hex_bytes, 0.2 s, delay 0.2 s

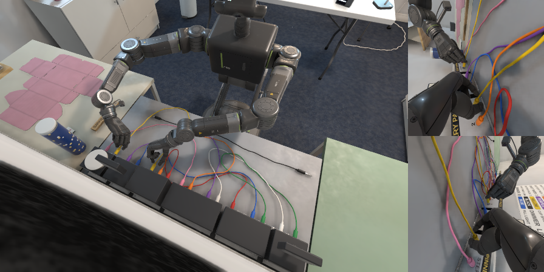R -413 754 377, -27 74 -61, 92 0 -40, 9, tips 16 30 124, 16 64 126, 6 44 70, -10 40 65, -22 39 57. L -233 753 298, -27 74 -61, 91 0 -41, 8, tips 15 -30 124, 15 -63 125, 6 -42 72, -10 -40 64, -21 -39 58. Base. Camera 789, -3 87 49, 100 3 0

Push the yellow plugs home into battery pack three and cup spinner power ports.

7FC8127F0800800800E7E80080080080080080080080180D800800800800800800800800800800800800E99800800800800800800800800800800800800800800800800800800
